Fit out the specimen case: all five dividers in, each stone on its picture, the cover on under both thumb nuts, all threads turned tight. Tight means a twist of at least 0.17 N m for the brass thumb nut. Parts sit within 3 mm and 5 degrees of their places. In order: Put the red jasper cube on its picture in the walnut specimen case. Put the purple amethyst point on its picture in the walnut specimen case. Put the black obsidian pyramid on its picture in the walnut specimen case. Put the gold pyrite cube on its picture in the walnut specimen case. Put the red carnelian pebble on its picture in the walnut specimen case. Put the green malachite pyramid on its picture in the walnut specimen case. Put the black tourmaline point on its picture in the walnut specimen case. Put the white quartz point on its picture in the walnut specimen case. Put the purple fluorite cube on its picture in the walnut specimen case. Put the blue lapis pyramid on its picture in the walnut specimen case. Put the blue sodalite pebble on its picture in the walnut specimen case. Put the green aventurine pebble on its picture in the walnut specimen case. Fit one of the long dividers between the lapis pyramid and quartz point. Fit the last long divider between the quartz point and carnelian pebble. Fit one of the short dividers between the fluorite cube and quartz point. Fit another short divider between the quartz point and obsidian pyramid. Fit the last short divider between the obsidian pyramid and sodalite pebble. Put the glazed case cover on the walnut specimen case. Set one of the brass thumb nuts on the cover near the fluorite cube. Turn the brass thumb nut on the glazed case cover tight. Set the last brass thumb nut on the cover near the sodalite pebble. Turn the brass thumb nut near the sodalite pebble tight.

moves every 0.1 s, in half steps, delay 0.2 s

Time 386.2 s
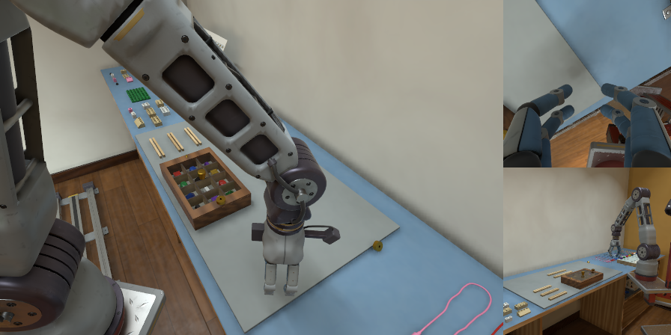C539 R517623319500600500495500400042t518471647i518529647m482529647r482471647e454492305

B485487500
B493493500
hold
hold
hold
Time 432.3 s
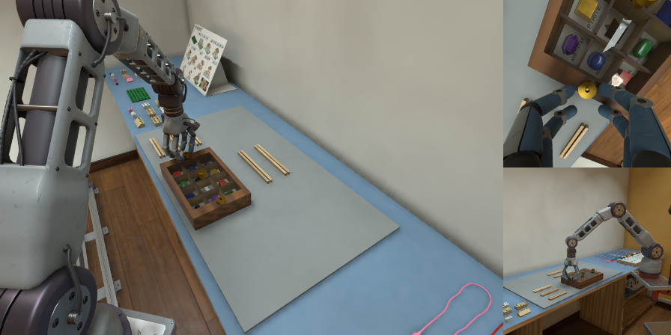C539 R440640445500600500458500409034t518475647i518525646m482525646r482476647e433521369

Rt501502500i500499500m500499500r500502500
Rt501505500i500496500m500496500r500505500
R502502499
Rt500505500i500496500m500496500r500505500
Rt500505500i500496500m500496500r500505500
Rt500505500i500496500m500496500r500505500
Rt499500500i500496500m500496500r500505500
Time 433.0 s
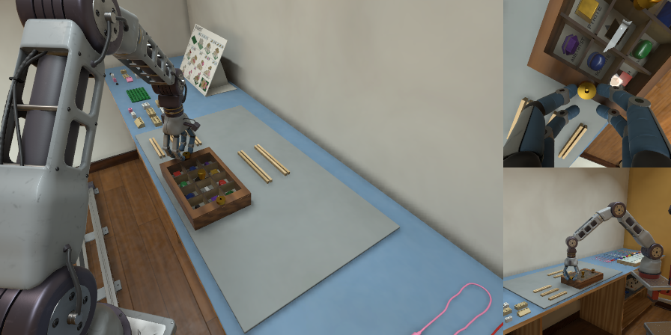C539 R440640445500600500457500410023t519481647i518520646m482521646r482482647e434521369

Ri500501500m500496500r500505500
Rt500499499i500501500m500496500r500505500
Rm500496500r500505500
Rm500496500r500505500
Rm500496500r500505500
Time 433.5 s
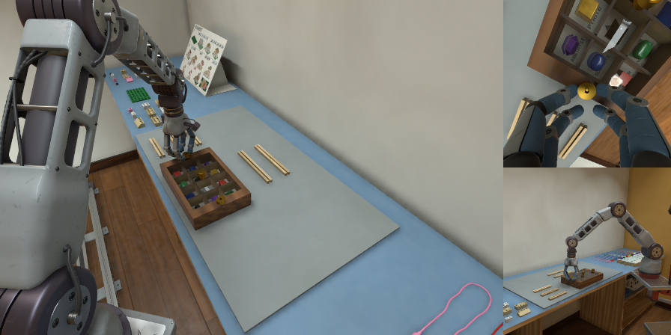C539 R440640445500600500457500410024t518480647i518521647m482515646r482488647e434521369

Rm500495500r500505500
Rm500495500r500504500
Rm500495500r500503500
Rm500495500
Ri500498500m500499500r500502499
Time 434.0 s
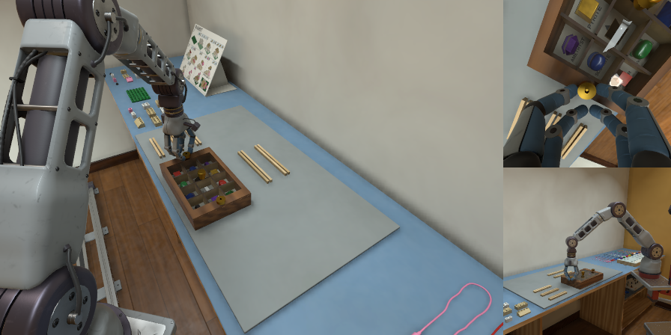C539 R440640445500600500457500410024t519480646i518521647m482509647r482494647e434521369

Rt500511496i500483494m500484492r500517491
Rt500522491i500468485m500471482r500531480
Rt500528485i500460476m500462472r500539470
Rt500527486i500462477m500463473r500538471
Rt500527486i500462477
Rr500537472
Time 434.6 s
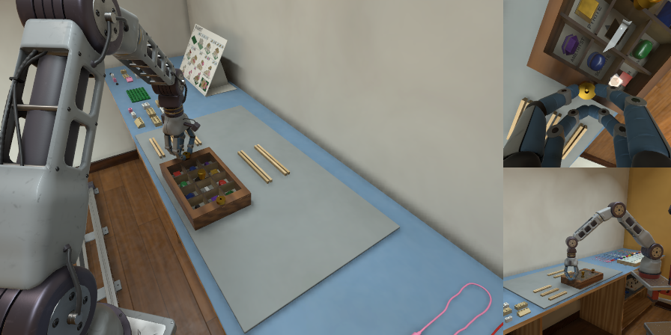C539 R440640445500600500457500410018t519483645i518517646m482507646r482497646e434522369

hold
R500498500500502500500
R501498502500516500500
R502498503500534500500
R504498507500552500500
R507498507500566500500
R510498508499580498500
R511498507499590498500
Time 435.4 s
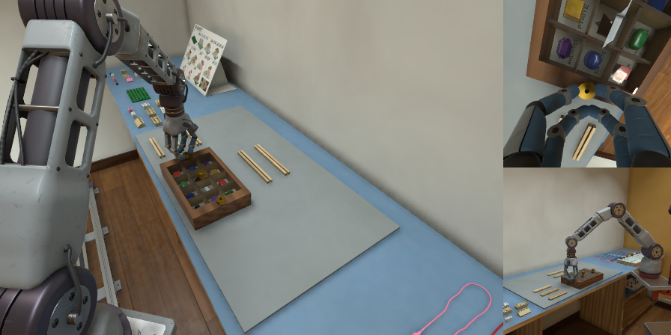C539 R441640447500600500428500431018t519483645i518517646m482507646r482497646e434522370

R513498506499596498500
R514498503500596500500
R514498500500596500500
R515498498499596498500
R515498493499598498500
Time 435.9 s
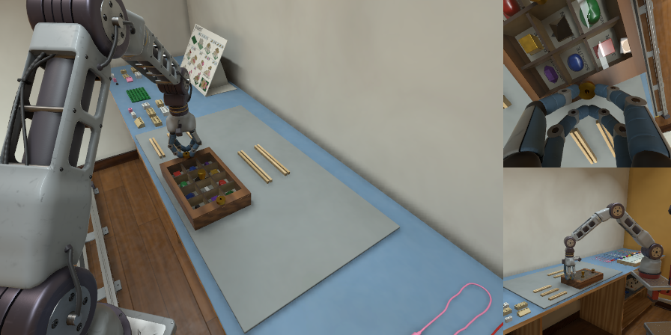C539 R444640448500600500401500511018t518483645i518517646m482507646r482497646e436523371

R514498492500598500500
R511498491500596500500
R509498487499596498500
R508498486499596498500
R505498485500596500500
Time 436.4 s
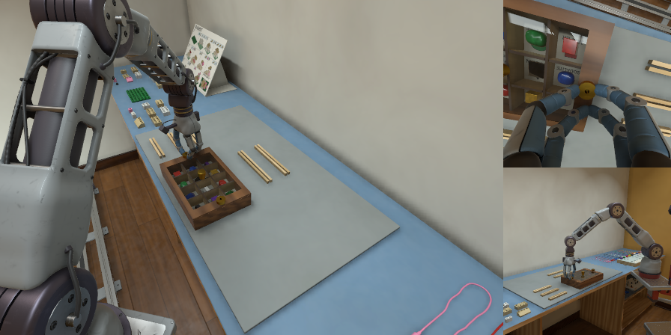C539 R447640446500600500439500579018t518483645i518517646m482507646r482497646e437522369

R502498485498596501500
R499498484498596501500
R498498485500596500500
R495498484499594498500
R493498488499586498500
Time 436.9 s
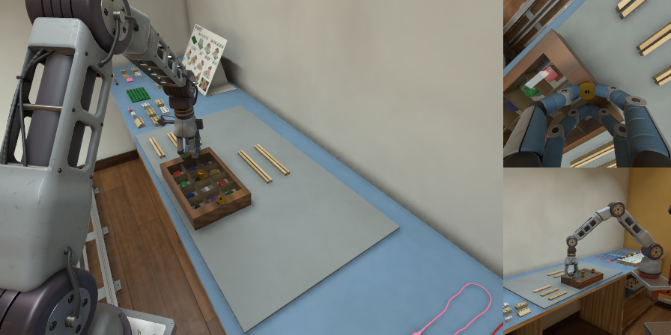C539 R448640442500600500524500597018t518483645i518518646m482507646r482497646e438520367

R492498491500576500500
R492498491500566500500
R493498493498556501500
R492498495498550501500
R493498497500544500500
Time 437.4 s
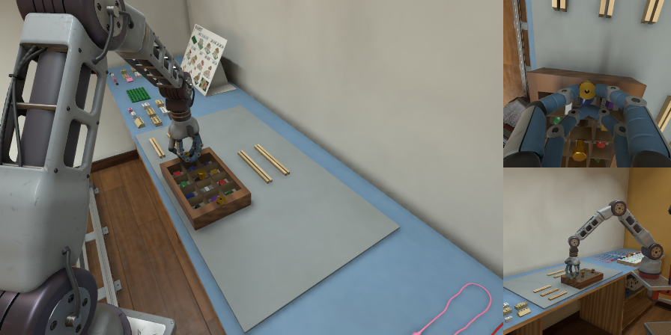C539 R446640440501600500582499557018t519483645i518518646m482507646r482497646e437519366

R493498497500540500500
R493498497500538500500
R493498497500538500500
R494498499500532500500
R497498499500520500500
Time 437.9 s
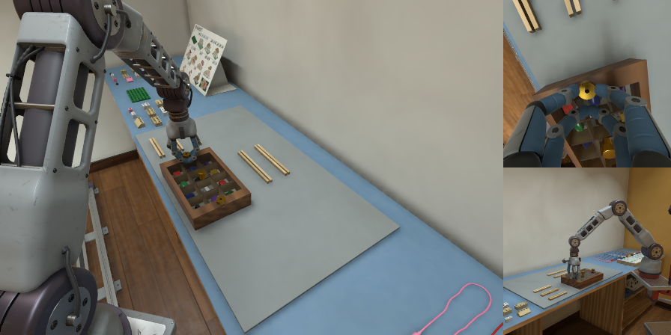C539 R445640439500600500598500521018t519483645i518518646m482507646r482497646e436518366

R499498498
hold
hold
R499498498500512500500
R496498498500526500500
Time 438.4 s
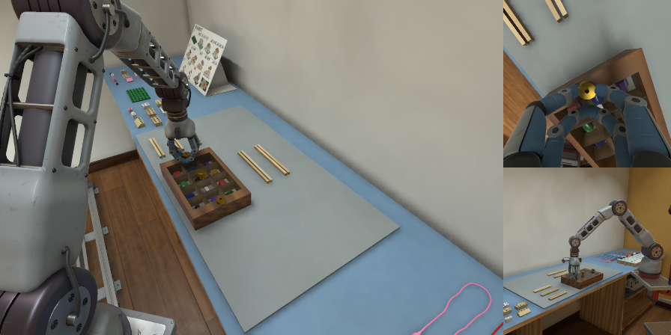C539 R444640439500600500600500508018t518483645i518517646m482507646r482497646e436518366

R494498499500532500500
R494498499500532500500
R496498500500532500500
R496498500500532500500
R496498500500532500500
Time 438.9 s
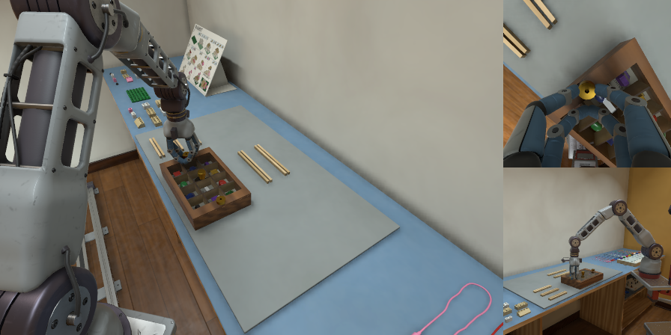C539 R443640439500600500599500485018t518483646i518517646m482507646r482497646e435518366

R496498500500532500500
R497498499500520500500
hold
hold
R500498500t501521491i500469485m500470482r500530481
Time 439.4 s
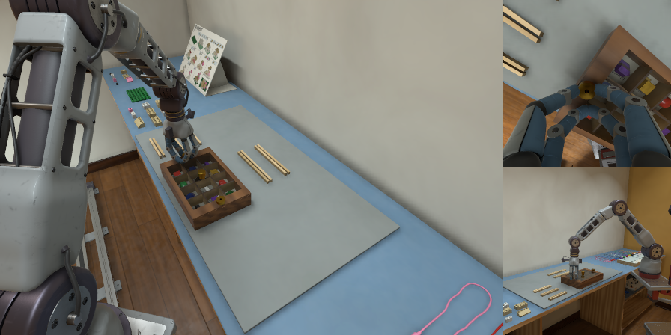C539 R442640439500600500593500463018t518483646i518517646m482507646r482497646e435518366

R500500500t500507497i500489496m500489495r500511494
Rt500499500i500500501m500500501r500500501
R500500500i500501500m500501500r500499500
R500500500500502500500
Rt500500499i500500499m500500499r500500499
Rt500498499i500502499m500502499r500498499
Rt501493500i500507500m500508500r500492500
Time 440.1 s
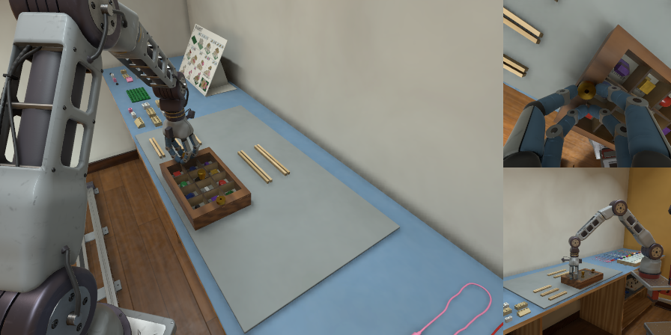C539 R442640439500600500592500462024t517480646i518520646m482509646r482495647e435518366

Rt501489501i500509500m500513500r500487500
Rt501493501i500506500m500513500r500485500
Rt500498500i500501500m500509500r500487500
Rt500502500
Rt500503500i500497500
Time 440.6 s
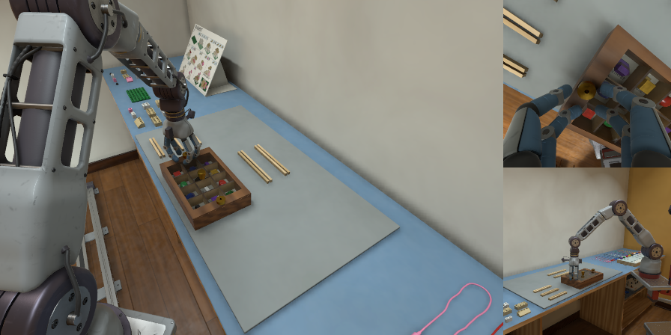C539 R442640439500600500592500462040t518471646i518527646m482522646r482480646e435518366

Rt500503500
Rt500503500
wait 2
R500488500t500497500i500503500m500503500r500497500
R500474500t500494500i500506500m500507500r500493500
R500454500t500491500i500509500m500510500r500490500
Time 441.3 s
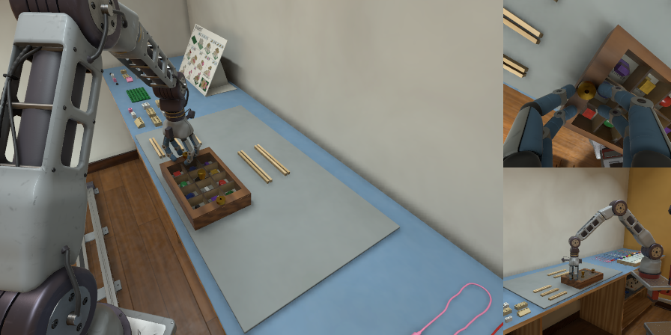C539 R442639439500600500592500462033t518475646i518525646m482525646r482475646e435518366

R500440500t500489500i500511500m500511500r500489500
R500422500t500491500i500510500m500509500r500491500
R500414500
R500416500
R498428501
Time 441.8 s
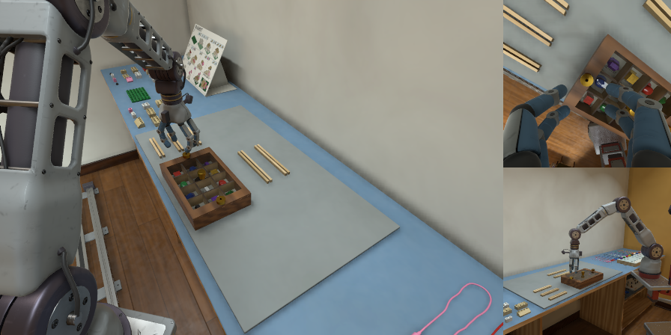C539 R442622439500600500592500462060t518462646i518538646m482537646r482462646e434511358

R500450500
R500468500
R500486500
hold
hold
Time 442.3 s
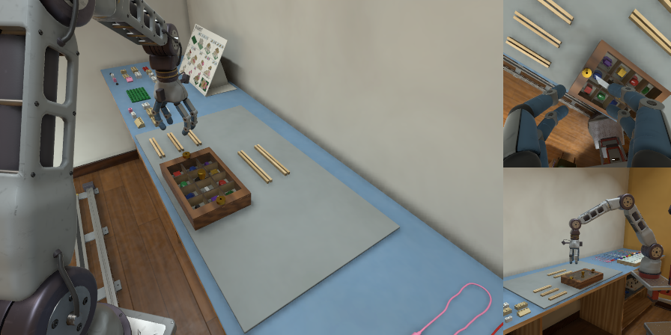C539 R442609439500600500592500462062t518461646i518539646m482538646r482461646e433508354

hold
hold
hold
hold
hold
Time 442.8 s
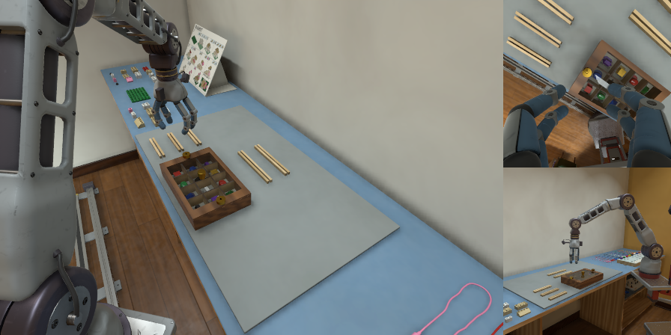C539 R442609439500600500592500462062t518461646i518539646m482538646r482461646e433508354

hold
hold
